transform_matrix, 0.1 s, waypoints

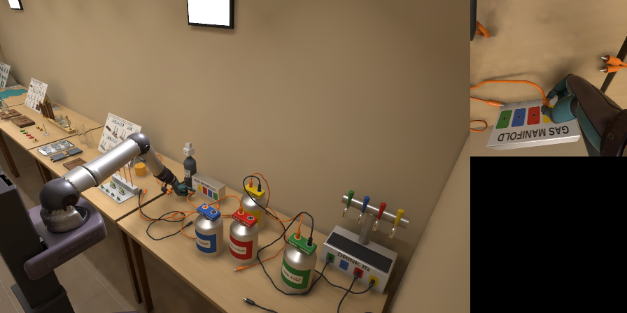R 718 89 834, 73 -63 -28, -3 37 -93, 1, tips 16 36 124, 16 60 126, 7 45 63, -10 43 56, -22 42 51. Base. Camera -157 -921 1809, 68 54 -49, 63 -78 1
matrix: -0.685 -0.031 0.728 0.718 -0.684 0.372 -0.627 0.089 -0.251 -0.928 -0.276 0.834; gripper: 0.001; thumb: 0.016 0.036 0.124; index: 0.016 0.060 0.126; middle: 0.007 0.045 0.063; ring: -0.010 0.043 0.056; little: -0.022 0.042 0.051
base: 0.000 0.000 0.000

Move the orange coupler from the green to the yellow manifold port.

matrix: -0.682 -0.031 0.730 0.722 -0.686 0.373 -0.625 0.088 -0.253 -0.927 -0.276 0.833; gripper: 0.000; thumb: 0.021 0.065 0.111; index: 0.021 0.029 0.110; little: -0.021 0.041 0.051
base: 0.000 0.001 0.000
